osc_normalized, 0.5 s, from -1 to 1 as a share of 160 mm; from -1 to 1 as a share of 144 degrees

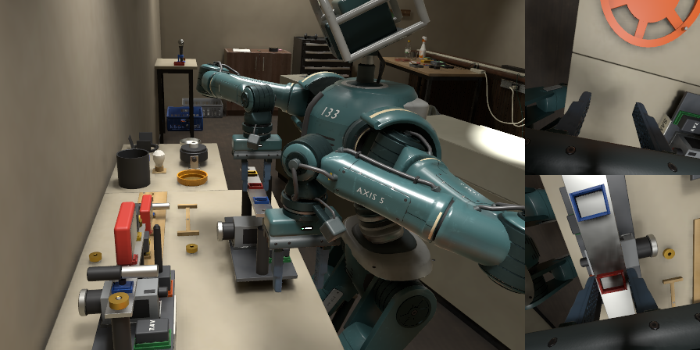R 256 -50 204, 0 1 -100, 100 -1 0, 39. L 249 359 203, 0 1 -100, 100 2 0, 57. Base. Camera 429 990 628, -17 -92 -35, -99 17 4

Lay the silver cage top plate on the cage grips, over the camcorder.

[0.005, 0.006, -0.076, 0.000, 0.000, 0.000, 0.48, 0.000, 0.000, 0.000, 0.000, 0.000, 0.000, -0.04, 0.000, 0.000, 0.000]
